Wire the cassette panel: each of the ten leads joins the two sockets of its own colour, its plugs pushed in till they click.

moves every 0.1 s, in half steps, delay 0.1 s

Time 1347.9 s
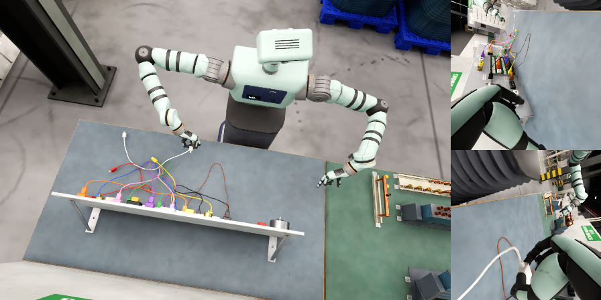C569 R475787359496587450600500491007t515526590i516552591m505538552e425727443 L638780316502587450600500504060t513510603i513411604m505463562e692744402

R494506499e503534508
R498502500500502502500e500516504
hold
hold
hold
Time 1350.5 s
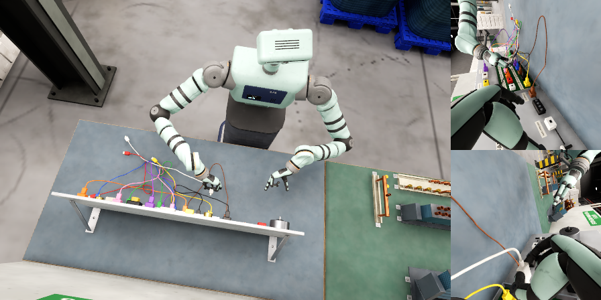C569 R503789303493587451599500486007t517526591i516552591m505538552e444756384 L570781310500564423600500500060t513510603i513411604m505463562e653778366

R499494444 L381500496482502500500
R497498460t501523486i504479486 L379500496482504502500
R496498474 L383500496482504502500
R499498486 L389502493482502502500
R499496494t501520488i504481488 L404506486482502502500
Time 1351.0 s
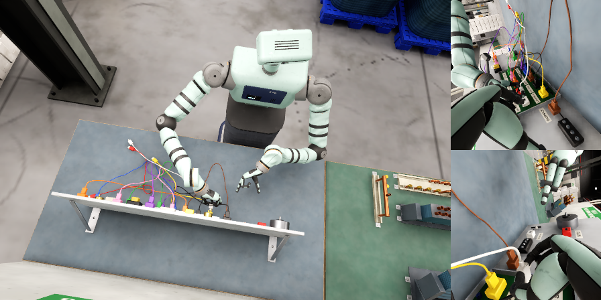C569 R502789291493587451599500486006t517526591i515552592m505538552e449756377 L540781308498552414600500498060t513510603i513411604m505463562e629784361

Rt500516491i503485491m500500499 L422512477482504502500
Rt499512494i502488494 L445516469482504502500
L465518467484502501500
L480514476490502501500
L491508485494502501500
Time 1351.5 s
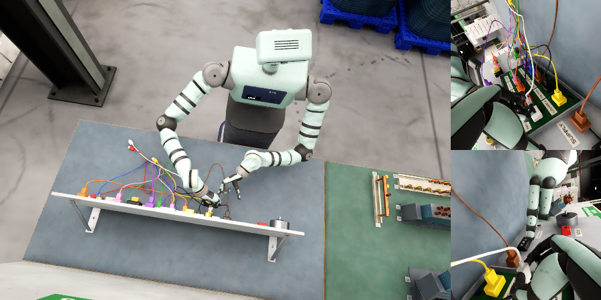C569 R502789289493587450599500486007t515526591i515552592m505538552e449756377 L520785299496536407600500496060t513510603i513411604m505463562e612783358

L497502492
L500498498498500500500
hold
L502498502
hold
